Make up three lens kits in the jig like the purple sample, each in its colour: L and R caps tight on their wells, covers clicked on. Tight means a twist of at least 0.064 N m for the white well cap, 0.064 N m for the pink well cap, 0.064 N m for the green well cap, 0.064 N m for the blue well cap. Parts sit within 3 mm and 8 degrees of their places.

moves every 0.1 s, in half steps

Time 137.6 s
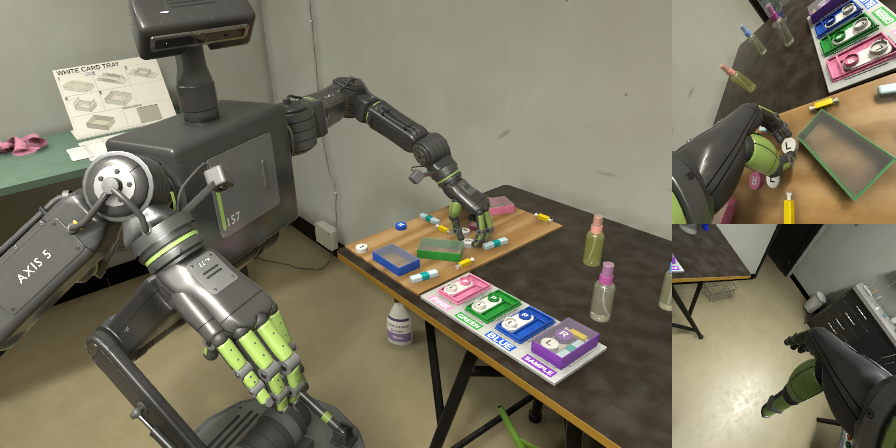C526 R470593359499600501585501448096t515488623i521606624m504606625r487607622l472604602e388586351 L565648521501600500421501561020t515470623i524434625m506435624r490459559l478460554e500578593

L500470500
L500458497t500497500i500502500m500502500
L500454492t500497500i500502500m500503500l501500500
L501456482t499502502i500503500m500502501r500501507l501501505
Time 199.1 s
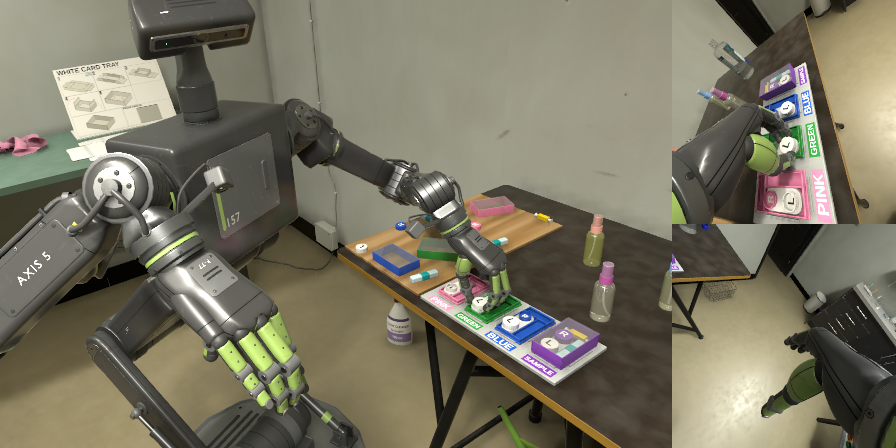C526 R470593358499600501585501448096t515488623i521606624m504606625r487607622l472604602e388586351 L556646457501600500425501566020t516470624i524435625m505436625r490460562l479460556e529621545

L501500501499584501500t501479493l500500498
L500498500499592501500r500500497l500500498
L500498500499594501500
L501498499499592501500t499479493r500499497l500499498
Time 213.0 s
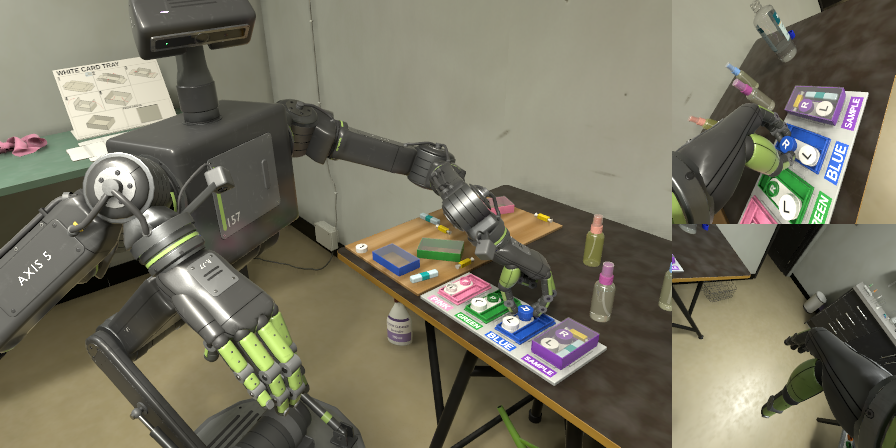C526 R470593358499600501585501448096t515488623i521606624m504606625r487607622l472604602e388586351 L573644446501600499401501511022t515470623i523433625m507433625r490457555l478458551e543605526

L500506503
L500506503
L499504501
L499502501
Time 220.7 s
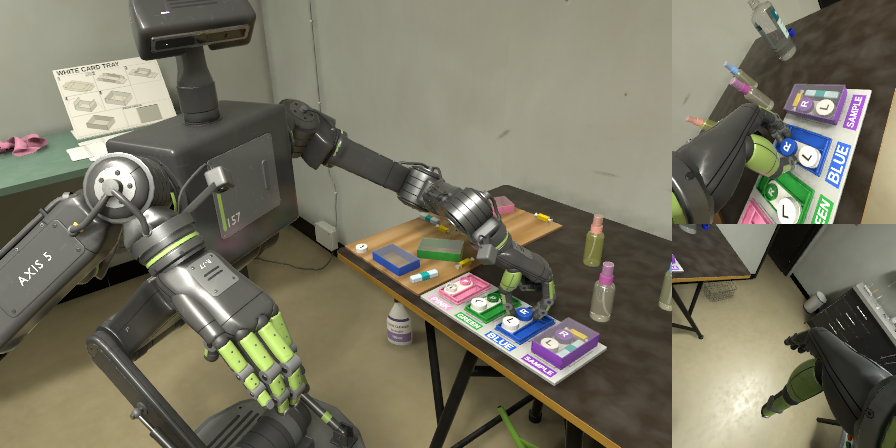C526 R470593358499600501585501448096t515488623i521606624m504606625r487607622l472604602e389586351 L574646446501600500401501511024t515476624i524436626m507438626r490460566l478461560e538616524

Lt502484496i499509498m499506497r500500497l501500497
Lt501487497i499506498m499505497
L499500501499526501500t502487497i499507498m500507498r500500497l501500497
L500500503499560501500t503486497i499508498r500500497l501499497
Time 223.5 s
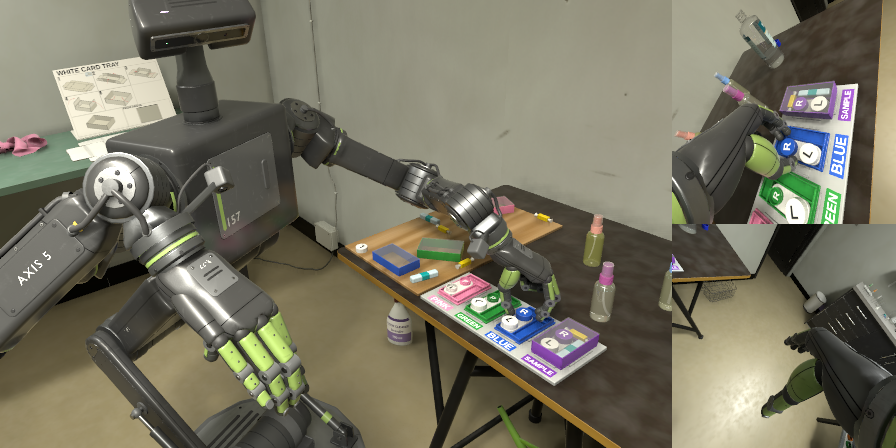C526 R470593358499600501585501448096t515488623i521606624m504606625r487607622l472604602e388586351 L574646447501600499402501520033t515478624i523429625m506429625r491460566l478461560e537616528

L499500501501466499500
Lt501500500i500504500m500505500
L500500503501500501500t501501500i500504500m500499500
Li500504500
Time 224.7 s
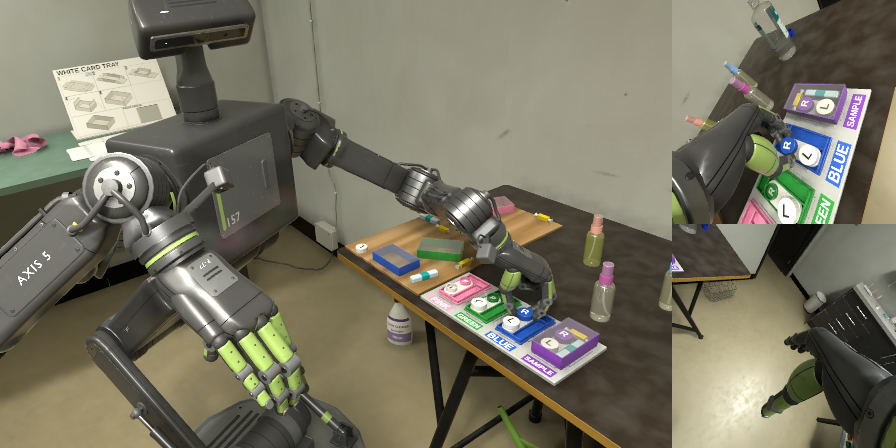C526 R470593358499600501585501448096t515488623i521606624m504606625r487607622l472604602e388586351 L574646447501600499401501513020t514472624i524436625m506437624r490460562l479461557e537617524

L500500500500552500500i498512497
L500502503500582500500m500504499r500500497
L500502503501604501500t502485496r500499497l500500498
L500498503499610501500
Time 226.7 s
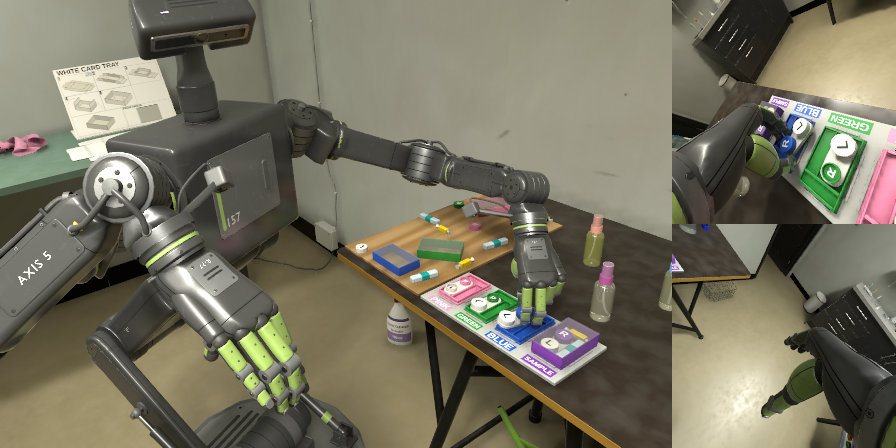C526 R470593358499600501585501448096t515488623i521606624m504606625r487607622l472604602e389586351 L574647446501600499503501600032t514478624i524431625m506431625r490457557l478460552e541606536

Lt502501501i500493500r501504505l500501504
L500496500500494500500r500502505l500500502
L500496497500468500500r500499503l500500502
L500496494500440500500r500499503
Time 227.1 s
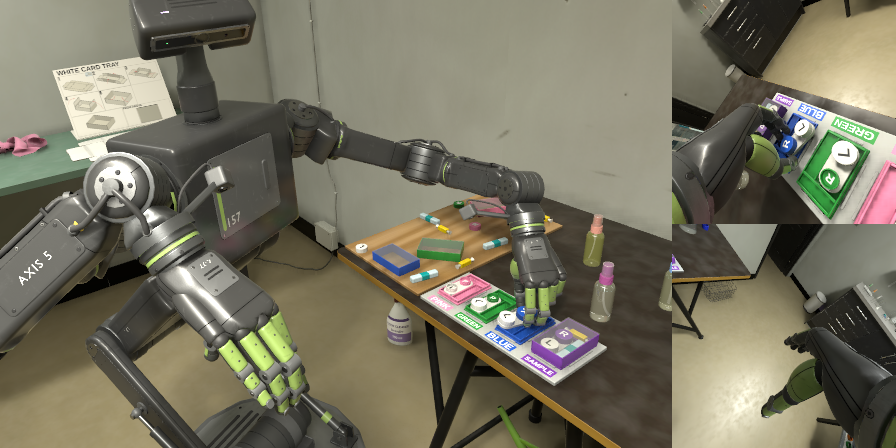C526 R470593358499600501585501448096t515488623i521606624m504606625r487607622l472604602e389586351 L574646446501600500494500600035t515478625i524427625m506429625r490459563l478460556e541607537

L499498499500420500500i500499500r500500502e480534509
L499496501500408500500i500503500l501500502e475554492
L499498501500400500500r500501501
L499498501500398500500i500503500r500500501
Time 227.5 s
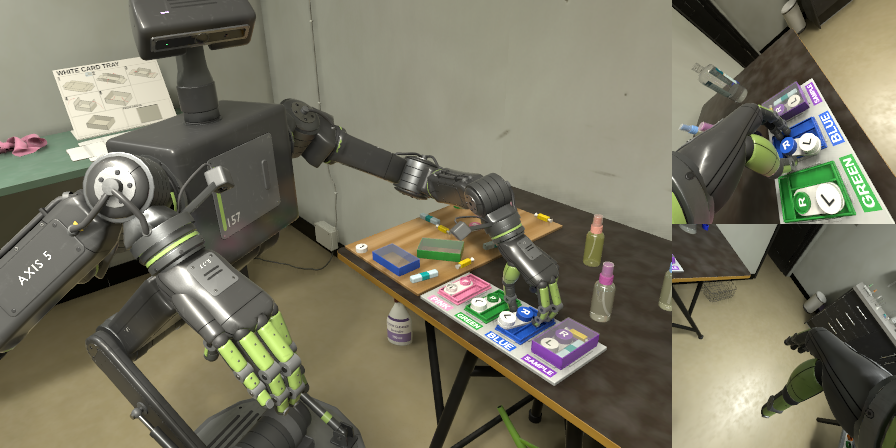C526 R470593358499600501585501448096t515488623i521606624m504606625r487607622l472604602e389586351 L574646446500600500435500576035t515478625i524428625m506429625r490460565l479460558e537615536

L499498501500406497500r500500501l500500501
L499500501500420497500t500499500i500505500m500504501
L499500501500450500500i500505500
Li500505500m500504500
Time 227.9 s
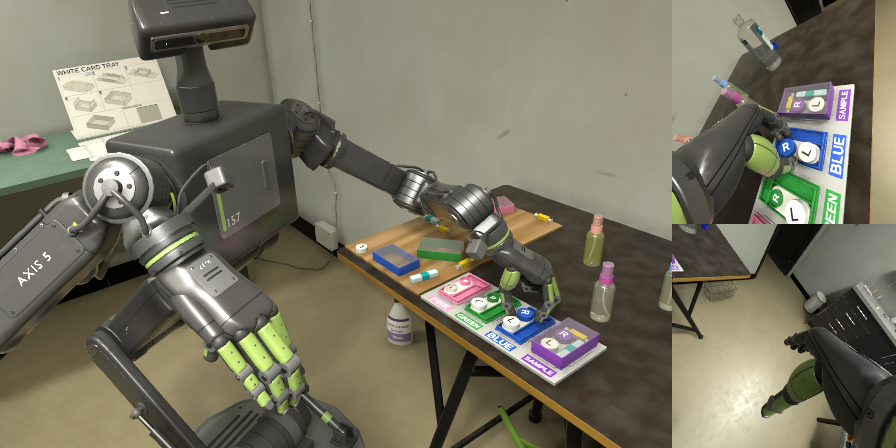C526 R470593358499600501585501448096t515488623i521606624m504606625r487607622l472604602e389586351 L574646446501600499404501528030t515477625i524433625m506432625r490460566l478461559e535620527

Li500505500m500505500
Li500505500m500505500
Li500505500m500505500
Li500506500m500505500
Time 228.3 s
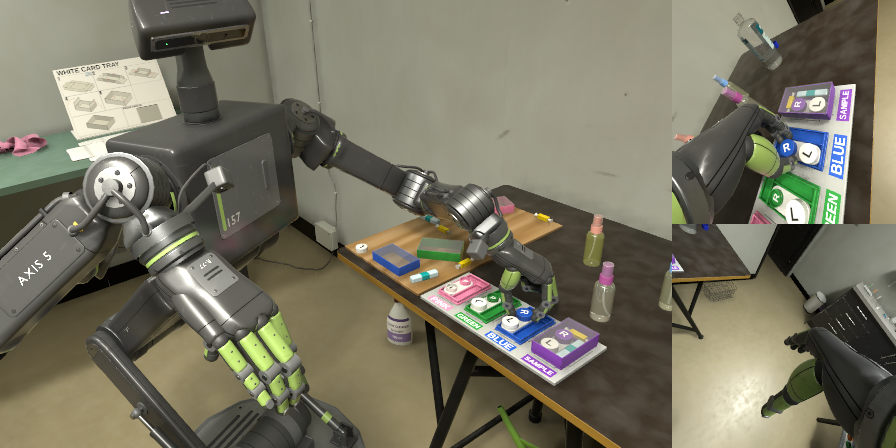C526 R470593358499600501585501448096t515488623i521606624m504606625r487607622l472604602e389586351 L574646446501600499404501528025t515477625i524438626m506437625r490460566l478461559e535620526

L499500501i500501500m500502500
Lt501490498i499504498m500503498r500500499
Lt501481495i499507497m500506497r500500497l501500498
L499500501500502500500t502475493i498511496m499510496
L499500501500524500500t503476493r500500497l501500497
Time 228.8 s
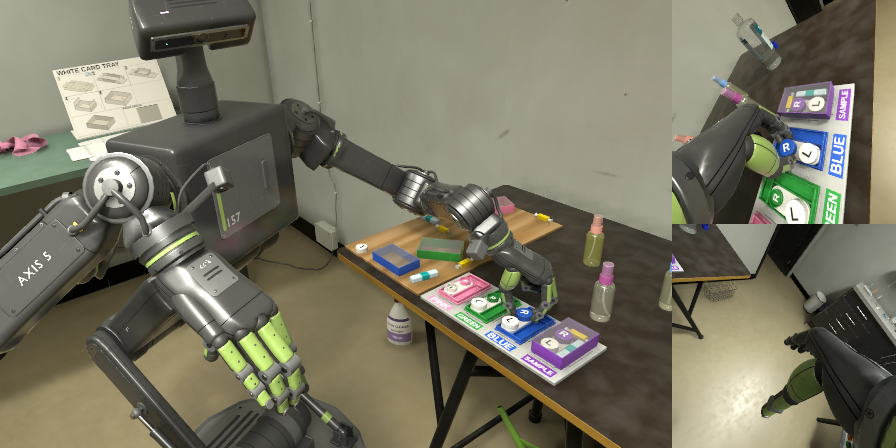C526 R470593358499600501585501448096t515488623i521606624m504606625r487607622l472604602e389586351 L574646446501600499404501529022t514475624i524439625m506438625r490460564l479460558e535620526

L499500501500552500500i498512496m499511496r500500497
L500500503500574500500i498512496m500512495l500500498
L501500501500586500500r500500497l500500498
L501500501499592501500
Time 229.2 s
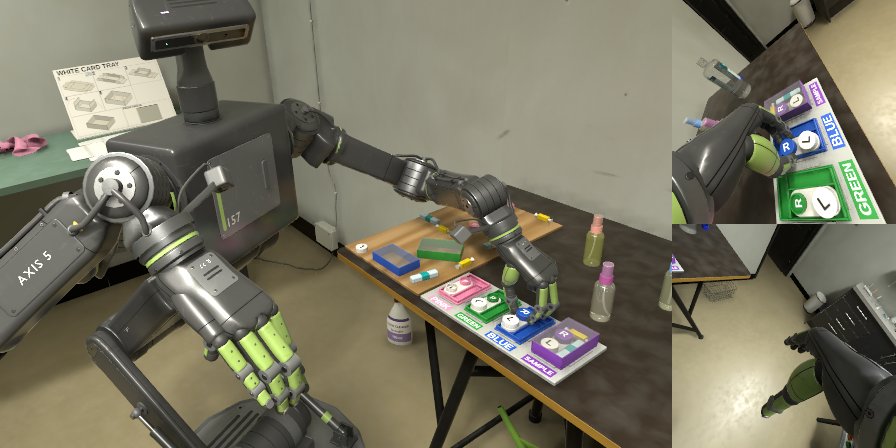C526 R470593358499600501585501448096t515488623i521606624m504606625r487607622l472604602e389586351 L574646446501600501436500577020t516474624i524439625m505439625r490460560l479460555e536616535

L501500501499592501500m500510496r500499497l500499498
L500498500497584500500
L499500501497572500500t498478494i498514495r500499498l500499498
L496500501500544500500
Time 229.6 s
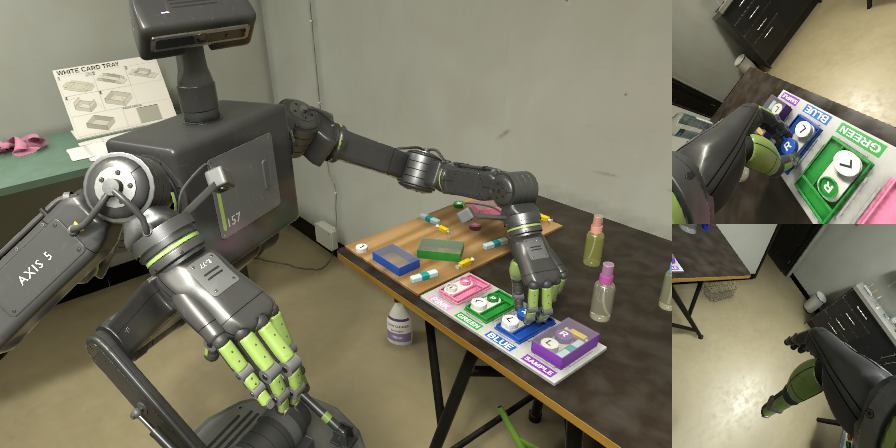C526 R470593358499600501585501448096t515488623i521606624m504606625r487607622l472604602e389586351 L575646445501600499486501599020t520473624i524437626m505441625r490459558l478459552e539611536

L496500501500518500500t494479493i498514495m501507496r500499498l500499498
Li498516494
hold
Lt494479493i498517494m500507497r499499499
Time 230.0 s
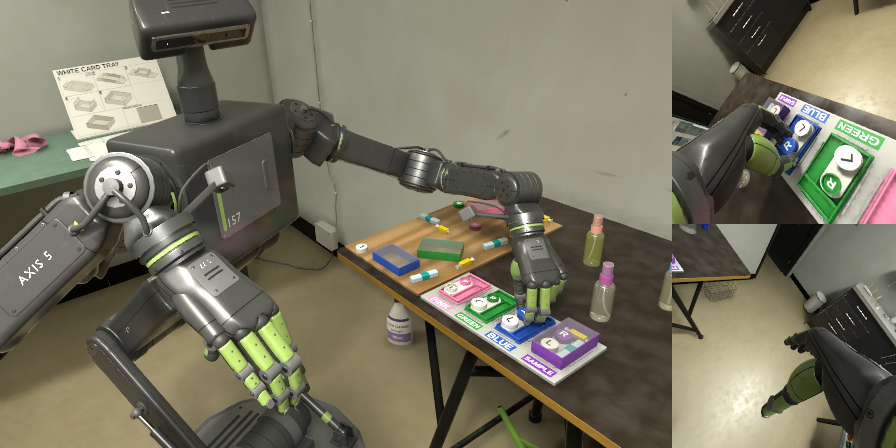C526 R470593358499600501585501448096t515488623i521606624m504606625r487607622l472604602e389586351 L575646445501600499489502599020t518473624i524436626m506440624r490458556l478458551e539611536

hold
hold
Lt497488497i499510497m500504498
Lt501499500i500501500m500501500
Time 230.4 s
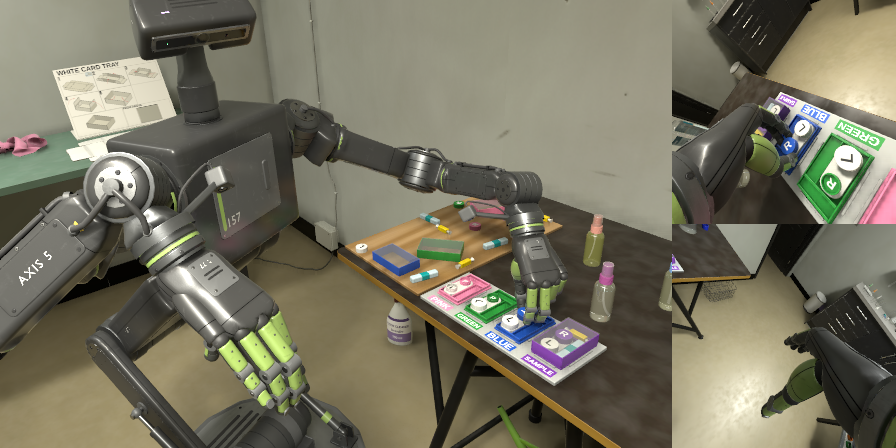C526 R470593358499600501585501448096t515488623i521606624m504606625r487607622l472604602e388586351 L575646445501600498489502599021t517474624i524436626m507440625r490457556l478458551e539611536

Lt501502500i500498500m500498500r501500500
Lt501504500i500496500m500496500
Lt499505500i500491500m500491500r500501502l500501501
L499500501t498505500i500491499m500490500r500501504l500502504
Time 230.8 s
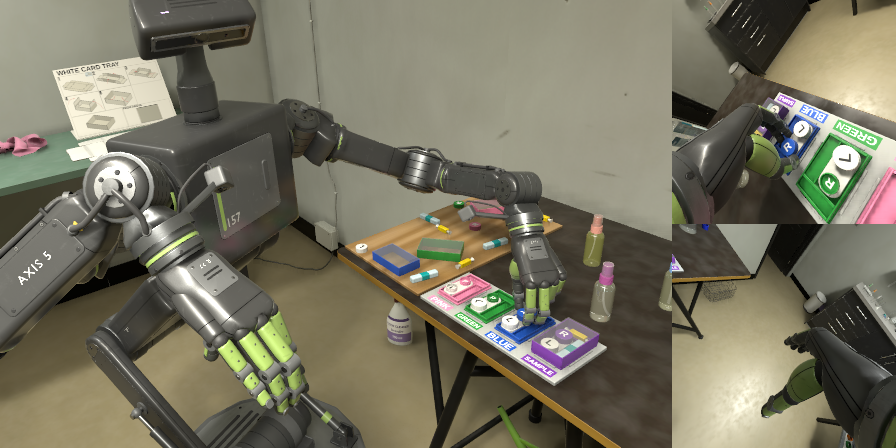C526 R470593358499600501585501448096t515488623i521606624m504606625r487607622l472604602e388586351 L574646446501600499490501599029t518478624i524433626m507435625r490458556l478459551e539611536

Lt498501500i500492499m500493500r500502507l500501503
Lt498498500i500499499r500501506l501501505
L501498501500488500500i500502500
L501496501500460500500r500500502l500500503
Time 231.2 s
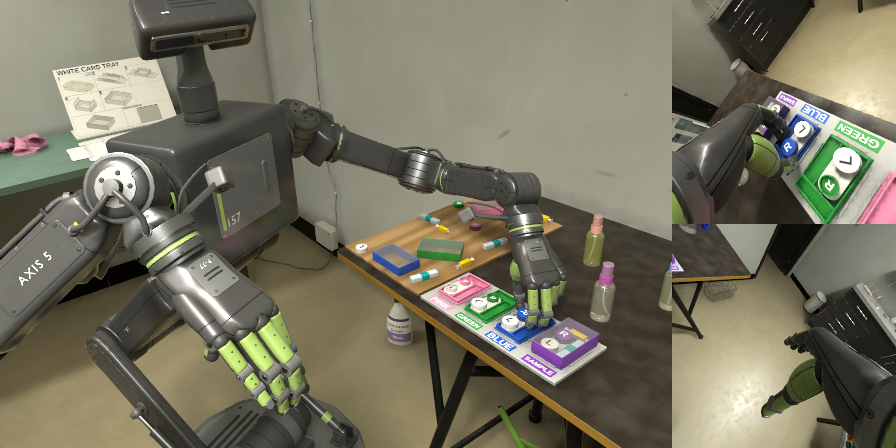C526 R470593358499600501585501448096t515488623i521606624m504606625r487607622l472604602e389586351 L574647445501600499483501599035t516478624i524428625m507428625r490460563l479460557e539611536

L501496504501440499500r500500502l500500502
L499498504500434500500r500500502l500500502
L499500501500448500500t499496500i500504500m500504500l501501502
L500498500500474500500
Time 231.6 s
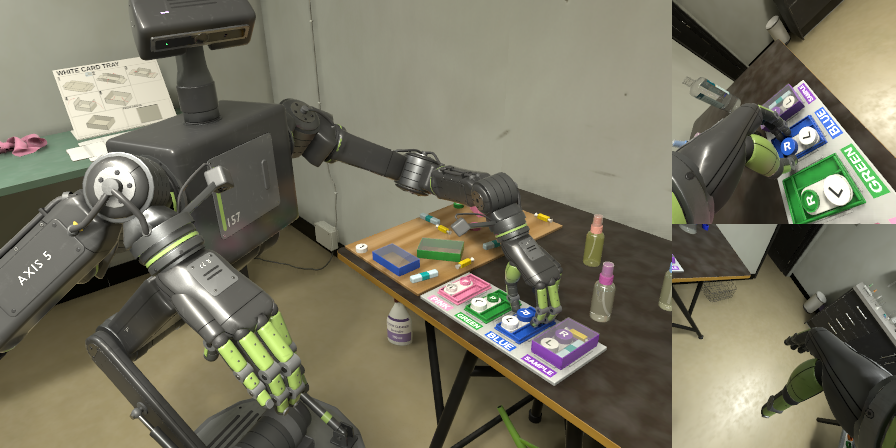C526 R470593358499600501585501448096t515488623i521606624m504606625r487607622l472604602e389586351 L574647446501600500447501585033t515477624i524429625m507429625r490460565l478461559e537613538

L500496500500492500500t500496500i500504500
Lt500501500i500504500m500504500
Lt500501500i500504500m500504501
Li500504500m500504501
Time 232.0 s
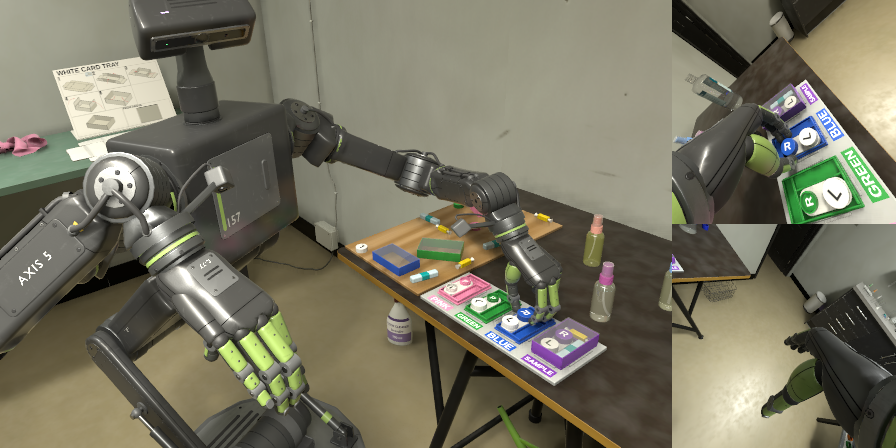C526 R470593358499600501585501448096t515488623i521606624m504606625r487607622l472604602e389586351 L575646446501600500444501583026t515477625i524435625m507435625r490460566l479461560e537613537

Li500504500m500505500
Li500504500m500506500
Li500499500m500506500
Lt501490498i499502499m500503498l500500499
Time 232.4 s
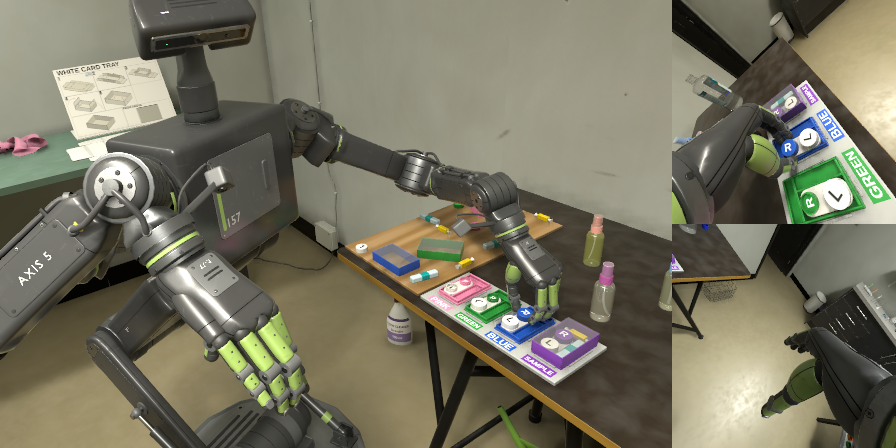C526 R470593358499600501585501448096t515488623i521606624m504606625r487607622l472604602e389586351 L575646446501600500444501583025t515477625i524437625m507439627r490460566l479461560e537613537

Lt502482496i499507498m499507496r500500497l500500498
Lt502475493i498511497m499510494l501500497
L499500501500512500500t502477493m499512494r500500497
L500500503500540500500t502477493i498512496m499513494r500500497l501499497
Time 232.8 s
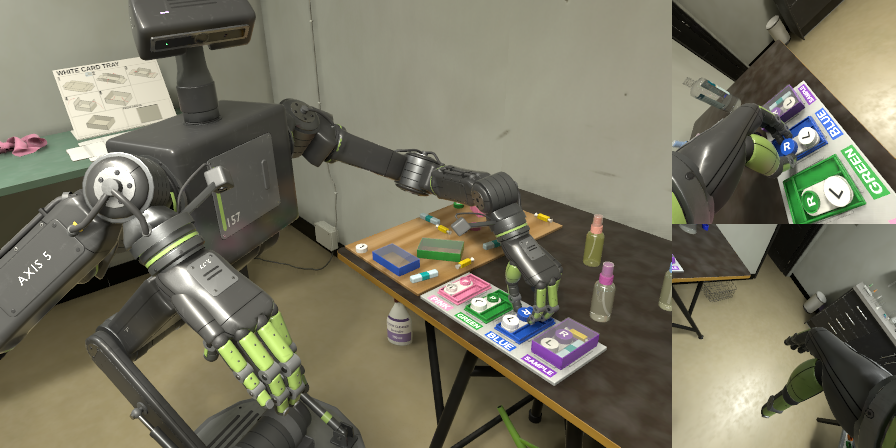C526 R470593358499600501585501448096t515488623i521606624m504606625r487607622l472604602e389586351 L574646446501600500447501585021t515474624i523438625m506438626r490460563l479461557e537613537

L500500503500560500500
L500500500500566500500m500511495r500500497l500500498
L497500500499552501500t498478493i499514495m500510496r500500497l500500498
L496500501499528501500m500506498l500500498
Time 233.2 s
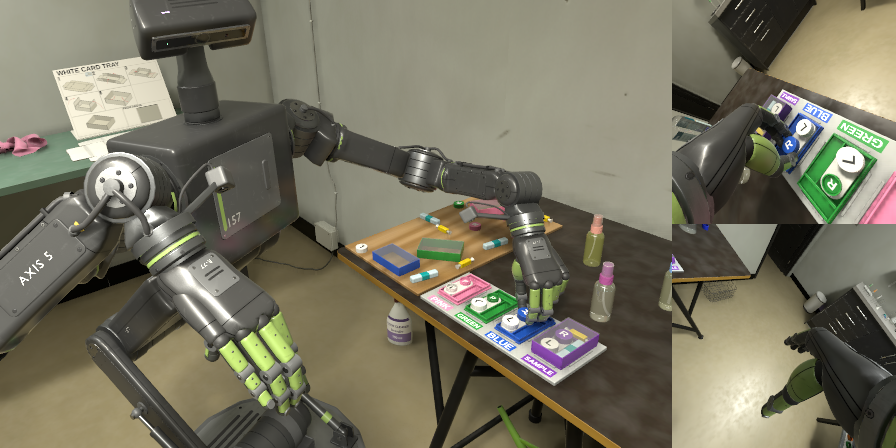C526 R470593358499600501585501448096t515488623i521606624m504606625r487607622l472604602e389586351 L575646446501600500485501599019t518473624i523436626m506443624r491460559l479461554e539610536

L493500501
Lt497479493i498516494r499499498l500499498
hold
hold
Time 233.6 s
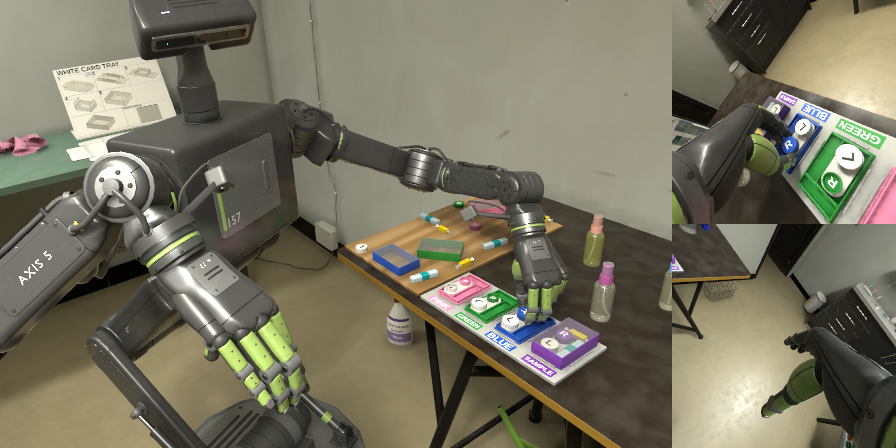C526 R470593358499600501585501448096t515488623i521606624m504606625r487607622l472604602e388586351 L575646446501600499489501599018t516473624i523436625m505443624r490459557l479459552e539610536

Lt497479494i498516495r500499499l500499499
hold
hold
Lt499488497i499509497m500502499
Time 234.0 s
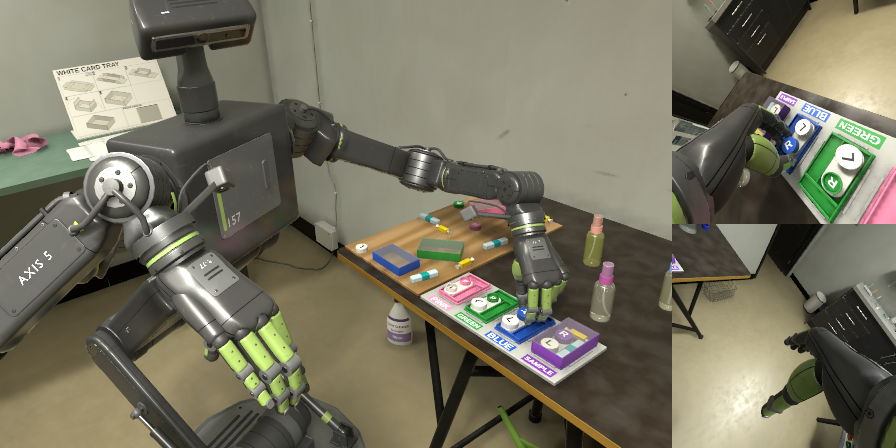C526 R470593358499600501585501448096t515488623i521606624m504606625r487607622l472604602e388586351 L575646446501600499489501599018t516473624i523436626m505443624r490458556l478459551e539610536

Lt500499500i500501500m500501500
Lt500502500i500498500m500498500
Lt500503499i500495500m500496500
Lt500505499i500492499m500488500r500501502l500501501
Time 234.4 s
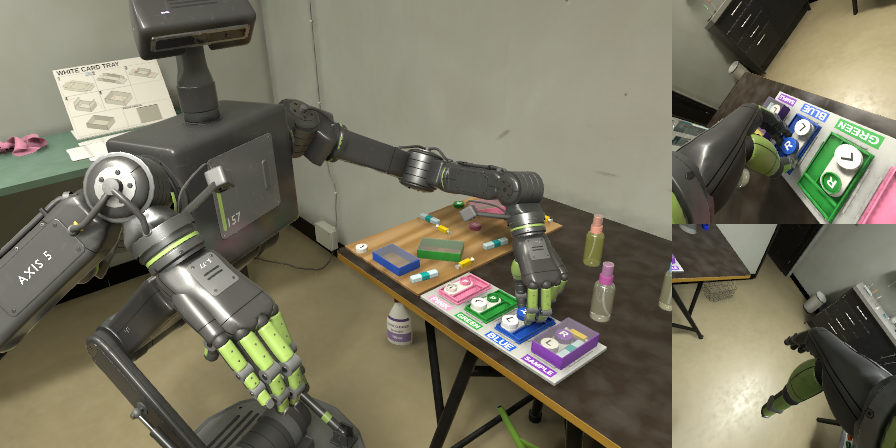C526 R470593358499600501585501448096t515488623i521606624m504606625r487607622l472604602e388586351 L575646446501600499490501599024t516476624i523434625m505440624r490458556l478459551e539610536

Lt499505500i500492500m501486501r500501504l500501503
Lt499502500i501493500m501490501r500501503l500501503
Lt499499500i500499500m501497500r500501506l501501506
L500496503500484500500i500501500l500500504
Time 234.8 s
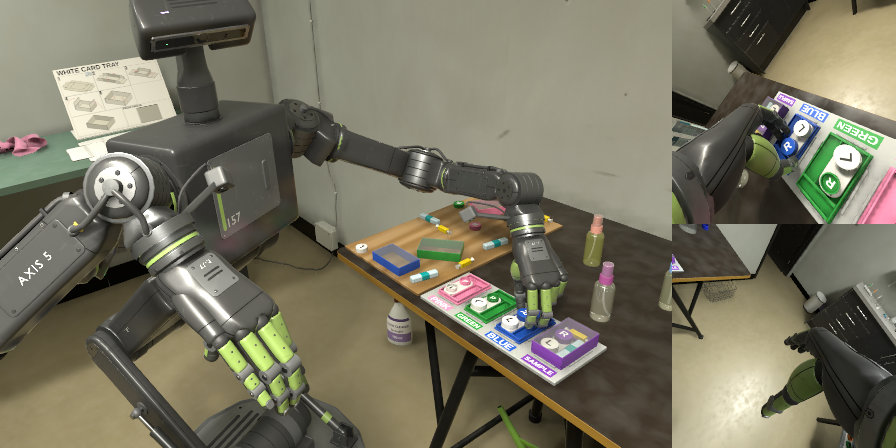C526 R470593358499600501585501448096t515488623i521606624m504606625r487607622l472604602e389586351 L574647446501600500489500599036t515479624i524427625m506428625r490460562l478460556e539610535

L499494504500450500500t500498500i500502500m500501500r500500504l500500503
L496494507501424499500r500500502l500500502
L496496504499416499500r500500502
L499498501499432499500t500496500i500504500m500504500l501501502
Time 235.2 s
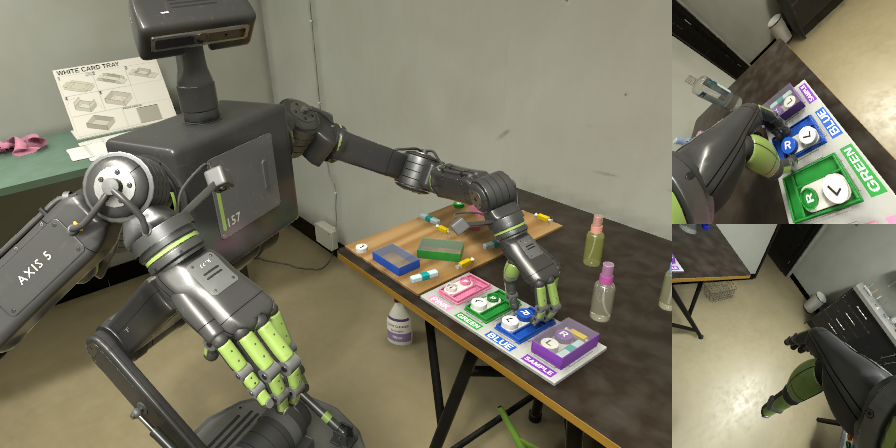C526 R470593358499600501585501448096t515488623i521606624m504606625r487607622l472604602e389586351 L574646446501600500440501580033t515477624i524429625m506429625r490460565l478460559e538612538

L500500500500464500500
L500498500500490500500i500504500m500504500
Lt500497500i500504500m500504500
L500498503t500502500i500504500m500504500
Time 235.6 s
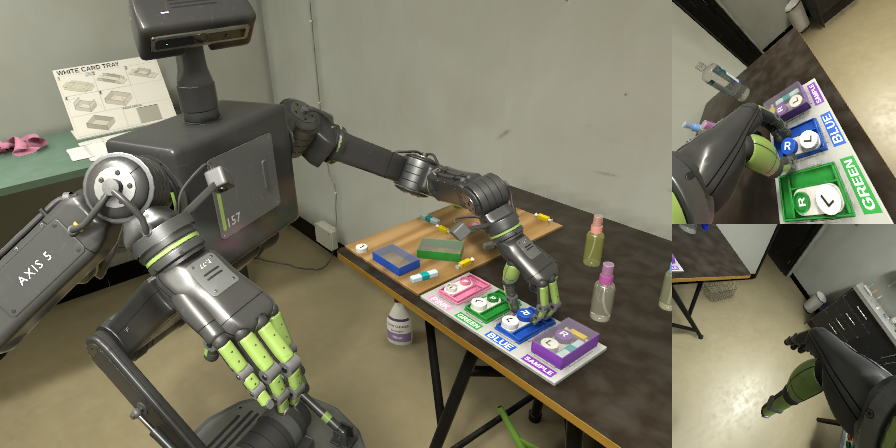C526 R470593358499600501585501448096t515488623i521606624m504606625r487607622l472604602e389586351 L574646446501600500433501574025t515474624i524434625m506435625r490460566l479461560e537613537

Li500504500m500504500
Li500499500m500504500
Li500499500m500504500
Lm500505500
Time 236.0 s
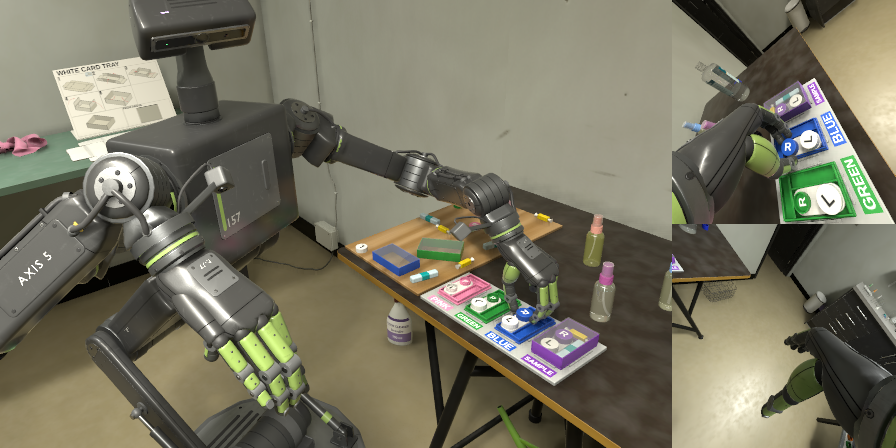C526 R470593358499600501585501448096t515488623i521606624m504606625r487607622l472604602e389586351 L574646446501600500433501574026t515477624i524435625m506438625r490460566l479461560e537613537

Lt500494499i500504499m500502499l500500499
Lt500488498i499506499m500503498r500500497l500500497
Ll501500497
L499498501500516500500t501489498i499505499m500505498r500500497
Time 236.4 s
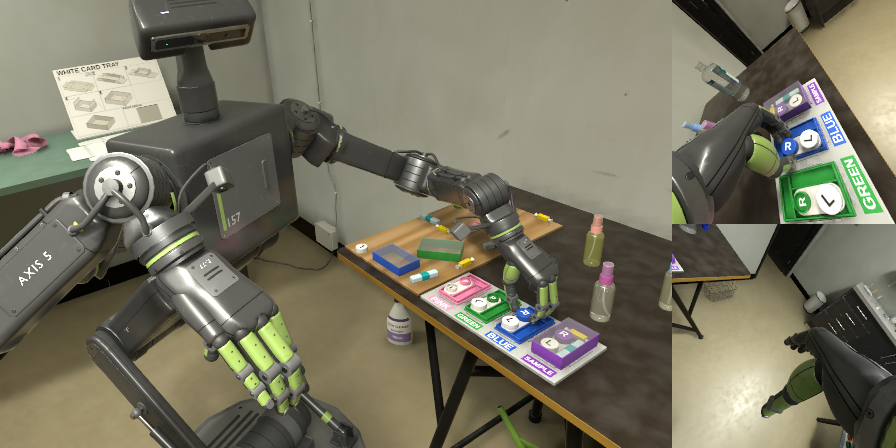C526 R470593358499600501585501448096t515488623i521606624m504606625r487607622l472604602e389586351 L574646446501600500434501575022t515474624i523436625m506438625r490460563l479461557e537613537

L499500501500550500500t501488497i499507498m500507497r500500497l501499497
L500500500500576500500t502486497i499508498m500508497
L500498500500584500500t500485496i499509497r500500497
L499498501499568501500t499483495i499511497m500507497r500500497l500500498
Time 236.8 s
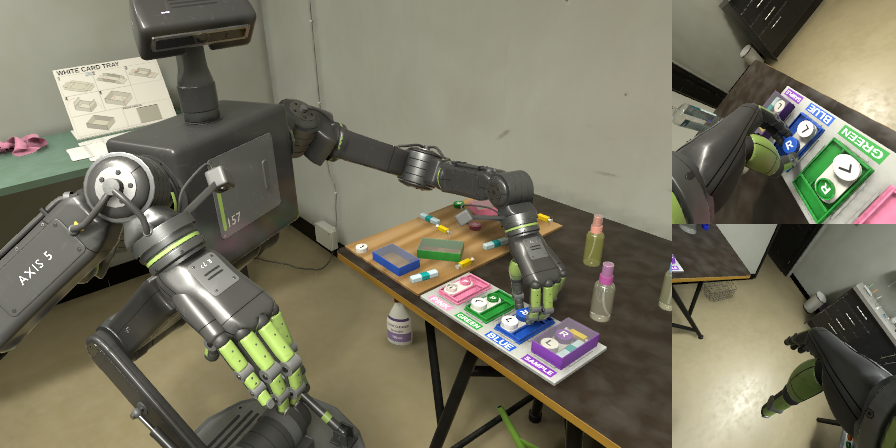C526 R470593358499600501585501448096t515488623i521606624m504606625r487607622l472604602e389586351 L575646446501600500474500597020t518473624i523435626m506441624r490460561l479460555e539610538

L494498500499536501500t497481494i499513495l500500498
L494498500t499484495i499512496m500503498r500499498l500500498
Lt499482495i498514496m499504499l500499498
L493498501500502500500t499481494i498514495m499504498r499499499
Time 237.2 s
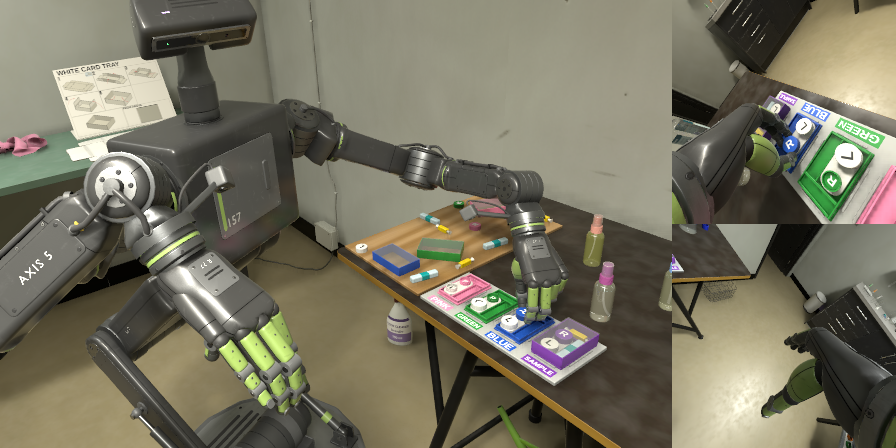C526 R470593358499600501585501448096t515488623i521606624m504606625r487607622l472604602e388586351 L575646446501600499489501599018t517472624i524435625m506443623r491460558l479460552e540609536

Lr499499499
Li499515495l500499499
Lm501503499r500499499
hold
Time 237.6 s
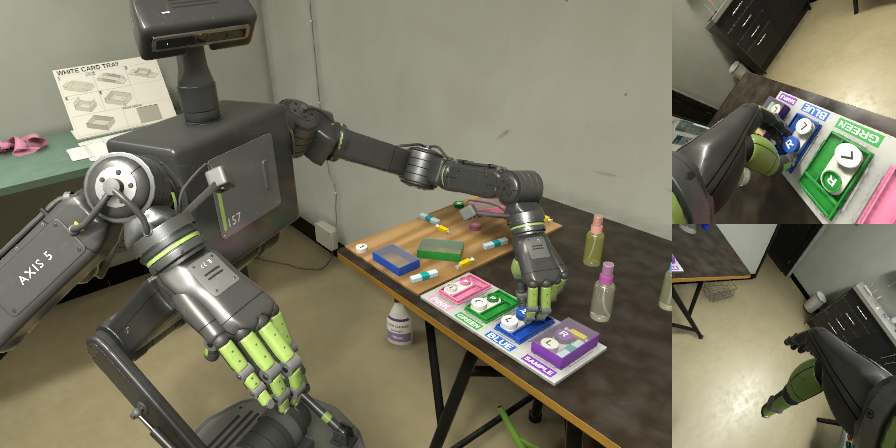C526 R470593358499600501585501448096t515488623i521606624m504606625r487607622l472604602e388586351 L575646446501600499489501599018t516472624i524435626m506443623r490459557l478458551e540609537

Lt499490497i499509497m500502499
Lt500499500i499501500m499501500
Lt500502500i499498500m499498500r500500501
Lt500504500i500496500m500496500
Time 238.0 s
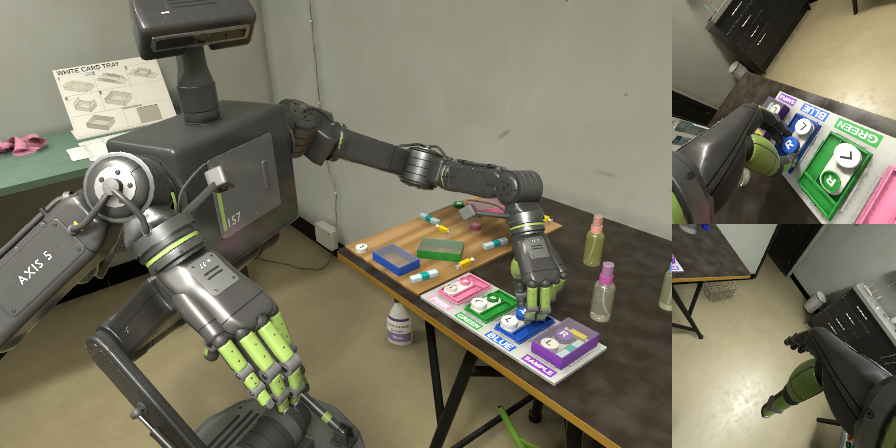C526 R470593358499600501585501448096t515488623i521606624m504606625r487607622l472604602e388586351 L575646446501600499490501599021t516474624i523434626m505443624r490458557l478458551e540609537

Lt500506500i500493500m500488500r500501502l500501501
L497500500t499506500m501485501r500500504l501503503
Lt499503501i500497500r500501504l500502505
Lt499500500m501496501
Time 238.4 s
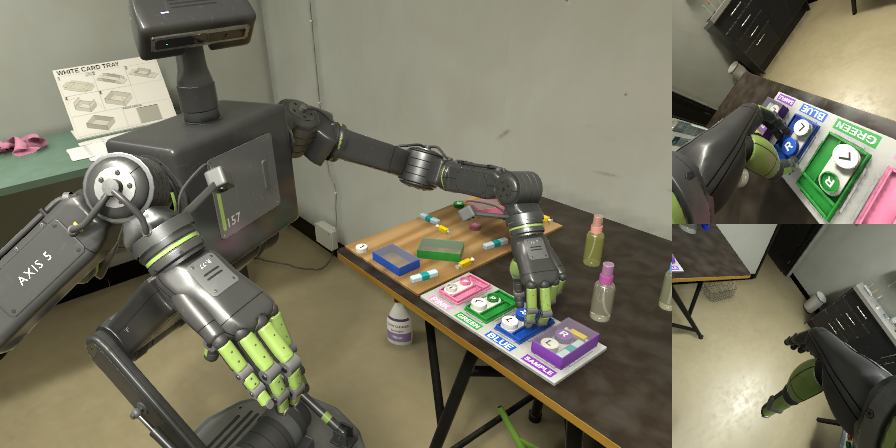C526 R470593358499600501585501448096t515488623i521606624m504606625r487607622l472604602e389586351 L574646446501600499490501599037t516480624i523428626m506427624r490459561l478461555e540609536

L500494503r500500502l500500502
L500486503m500501501r500500502l500499503
L499476501r500500502
L499466501r500500502
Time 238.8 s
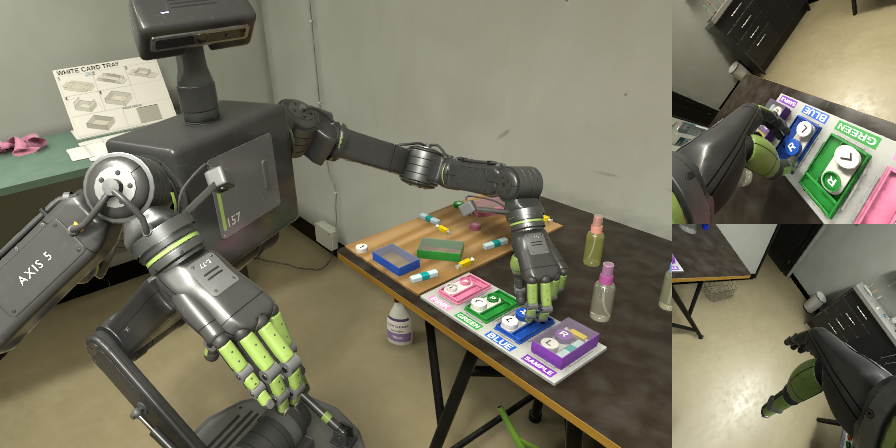C526 R470593358499600501585501448096t515488623i521606624m504606625r487607622l472604602e389586351 L574643446501600500490501599036t515479624i523428626m506428625r490460563l478460558e540608536

L499460504r500500502l501500501
L499456510m500499500r500500502
L499462530r500500502l500501501
L499470561l500501501
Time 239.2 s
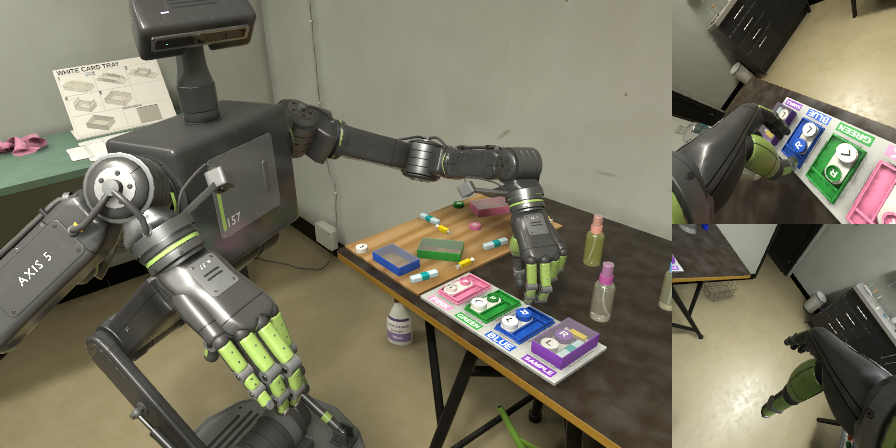C526 R470593358499600501585501448096t515488623i521606624m504606625r487607622l472604602e389586351 L574635450501600500490501599036t515479624i523428626m506427625r490460566l478461559e541605538

L496480595
L496490623
L495496641
L495498647e443446618
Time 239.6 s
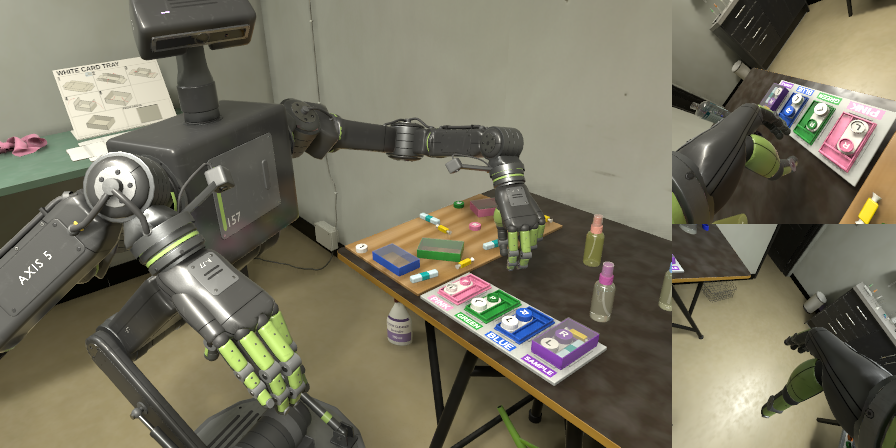C526 R470593358499600501585501448096t515488623i521606624m504606625r487607622l472604602e388586351 L573633477501600499490501599036t515479624i523428626m506427625r490460566l478461559e534600559

L495498647e437424612
L495498647
L495498647
L496498646
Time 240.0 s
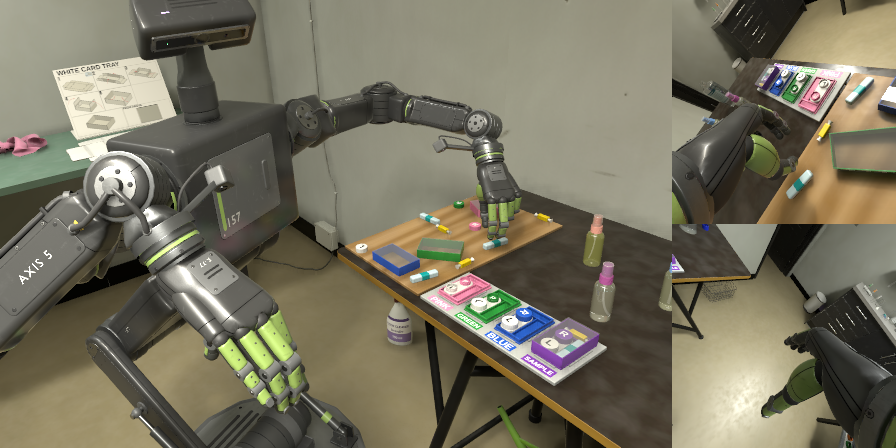C526 R470593359499600501585501448096t515488623i521606624m504606625r487607622l472604602e389586351 L572633508501600499490501600036t515479624i523428626m506427625r490460566l478461559e519581581

L496498646
L495496644
L496496646
L495500644
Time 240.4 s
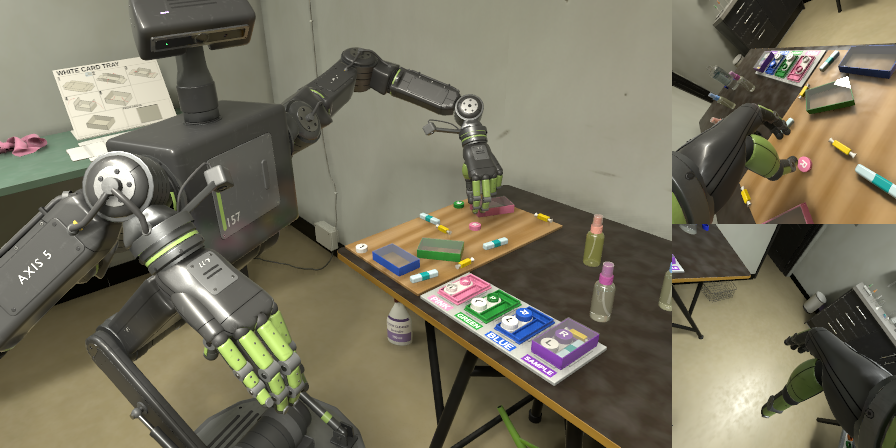C526 R470593359499600501585501448096t515488623i521606624m504606625r487607622l472604602e389586351 L571633540501600499490501599036t515479624i523428626m506427625r490460566l478461559e508560587

L495508641
L495516636
L496522620
L496526598e503528506
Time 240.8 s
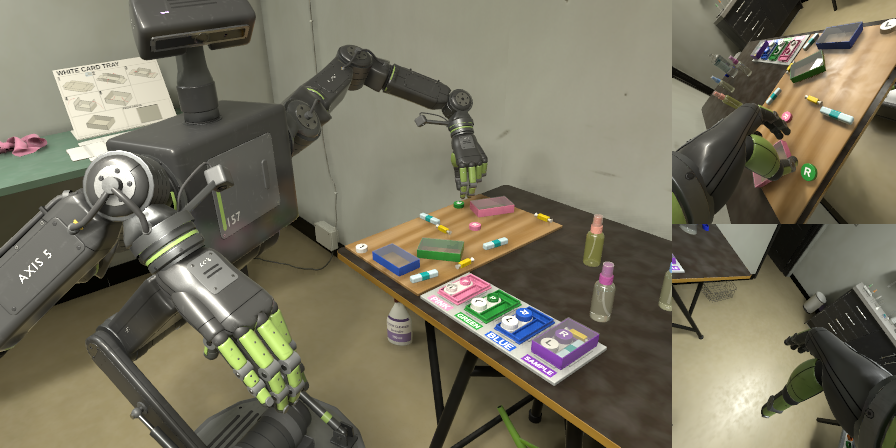C526 R470593359499600501585501448096t515488623i521606624m504606625r487607622l472604602e389586351 L570637568501600499490501599036t515479624i523428626m506427625r490460566l478461559e504558589

L497526565
L499520535
L499512513
L500504503
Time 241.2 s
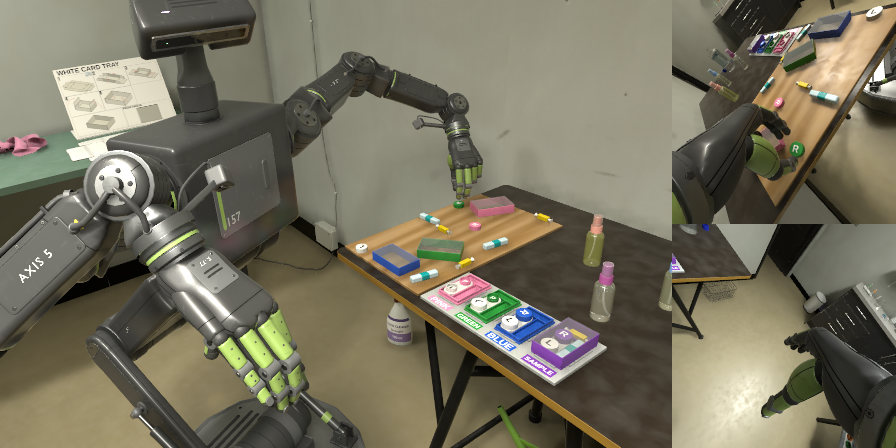C526 R470593359499600500585501448096t515488623i521606624m504606625r487607622l472604602e389586351 L570641575501600499490501600036t515479624i523428626m506427625r490460566l478461559e505563589

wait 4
L499498499
L499500499
L499508499
L500516497
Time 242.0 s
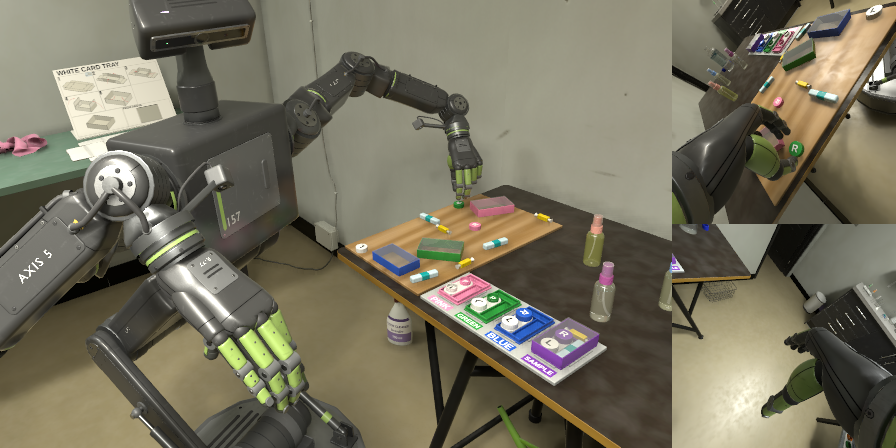C526 R470593359499600500585501448096t515488623i521606624m504606625r487607622l472604602e389586351 L570642575501600499490501600036t515479624i523428626m506427625r490460566l478461559e505563589

L500524497
L501528499
L501526499
L500518500
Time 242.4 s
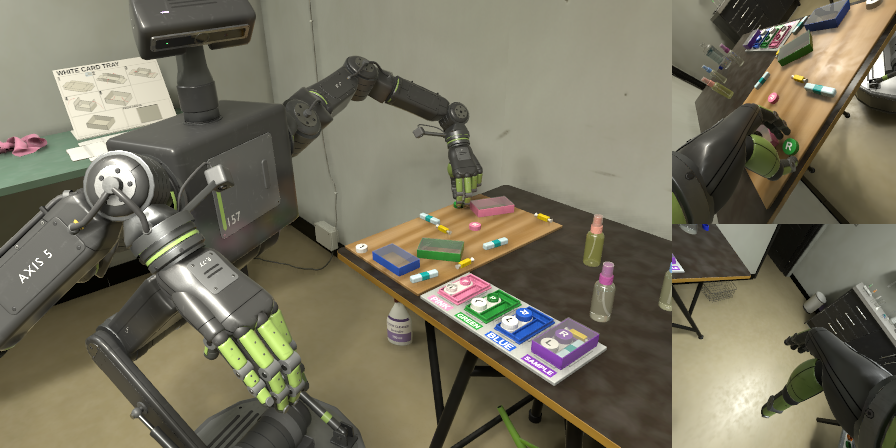C526 R470593359499600500585501448096t515488623i521606624m504606625r487607622l472604602e389586351 L570648575500600499490501600036t515479624i523428626m506427625r490460566l478461559e507566589

L499510499
L499506499
hold
Li501499500
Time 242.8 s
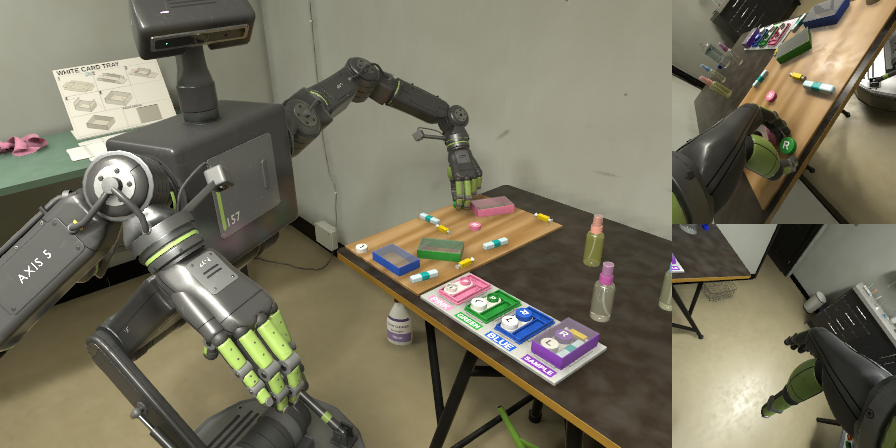C526 R470593359499600501585501448096t515488623i521606624m504606625r487607622l472604602e389586351 L570649575501600499490501600036t515479624i523428625m506427625r490460566l478461559e508566588

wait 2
L499500499t500499500i500501500m500501500
L499498499t500495500i500503500m500503500r500500498l500500499
Lt500490499i500505500m500505499r500500497l501500497
Lt501488498i499506499m500506498
Lt501490498i499507499m500506499r500500497l501499497
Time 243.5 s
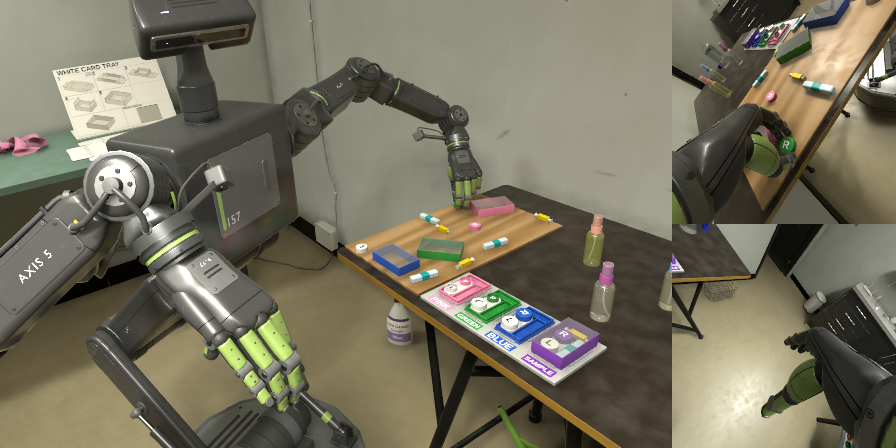C526 R470593359499600500585501448096t515488623i521606624m504606625r487607622l472604602e389586351 L570649575501600499490501600024t516471623i523432625m506432624r490460563l479461557e507566588

Lt500494499m500505499r500500497l501499497
Lt500497499i500504499m500504499
Lt500495499i500504499m500504499r500500497l500500498
Ll500500498
